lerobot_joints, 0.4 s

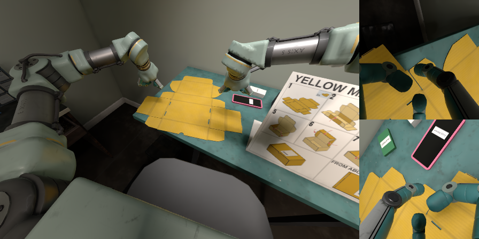R joints 117 15 -114 98 -135 92 59, 620 -81 125, 61 -21 -76, -79 -4 -62, 10, tips 0 0 146, 16 10 108, -17 9 108. L joints 96 53 -88 99 -134 94 23, 604 321 76, 44 3 -90, 89 6 44, 9, tips 0 0 146, 16 -9 108, -17 -9 108. Torso joints 249. Base. Head 17 49. Camera 101 25 442, 63 19 -76, 30 -96 0
{"right_j1.pos": 116.6, "right_j2.pos": 14.5, "right_j3.pos": -114.2, "right_j4.pos": 97.5, "right_j5.pos": -134.6, "right_j6.pos": 92.3, "right_j7.pos": 59.4, "right_grip.pos": 7, "right_thumb_x.pos": 0.0, "right_thumb_y.pos": 0.3, "right_thumb_z.pos": 146.2, "right_index_x.pos": 16.4, "right_index_y.pos": 9.9, "right_index_z.pos": 107.9, "right_middle_x.pos": -16.7, "right_middle_y.pos": 9.3, "right_middle_z.pos": 108.0, "left_j1.pos": 96.0, "left_j2.pos": 53.2, "left_j3.pos": -88.4, "left_j4.pos": 99.2, "left_j5.pos": -134.4, "left_j6.pos": 94.2, "left_j7.pos": 22.7, "left_grip.pos": 7, "left_thumb_x.pos": 0.0, "left_thumb_y.pos": 0.0, "left_thumb_z.pos": 146.5, "left_index_x.pos": 16.4, "left_index_y.pos": -9.0, "left_index_z.pos": 108.0, "left_middle_x.pos": -16.7, "left_middle_y.pos": -9.3, "left_middle_z.pos": 107.9, "t1.pos": 249.2, "forward.pos": 0.0, "left.pos": 0.0, "turn_left.pos": 0.0, "pan.pos": 17.2, "tilt.pos": 48.8}

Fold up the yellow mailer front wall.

{"right_j1.pos": 111.7, "right_j2.pos": 13.7, "right_j3.pos": -116.4, "right_j4.pos": 97.8, "right_j5.pos": -138.9, "right_j6.pos": 91.2, "right_j7.pos": 64.0, "right_grip.pos": 7, "right_thumb_x.pos": 0.0, "right_thumb_y.pos": -0.1, "right_thumb_z.pos": 147.0, "right_index_x.pos": 16.5, "right_index_y.pos": 10.0, "right_index_z.pos": 107.8, "right_middle_x.pos": -16.7, "right_middle_y.pos": 9.2, "right_middle_z.pos": 108.8, "left_j1.pos": 95.9, "left_j2.pos": 53.3, "left_j3.pos": -88.3, "left_j4.pos": 99.4, "left_j5.pos": -134.4, "left_j6.pos": 94.2, "left_j7.pos": 22.8, "left_grip.pos": 7, "left_thumb_x.pos": 0.0, "left_thumb_y.pos": -0.5, "left_thumb_z.pos": 146.6, "left_index_x.pos": 16.5, "left_index_y.pos": -9.1, "left_index_z.pos": 108.0, "left_middle_x.pos": -16.8, "left_middle_y.pos": -9.3, "left_middle_z.pos": 107.8, "t1.pos": 249.2, "forward.pos": -0.2, "left.pos": -0.1, "turn_left.pos": 0.0, "pan.pos": 17.2, "tilt.pos": 48.7}
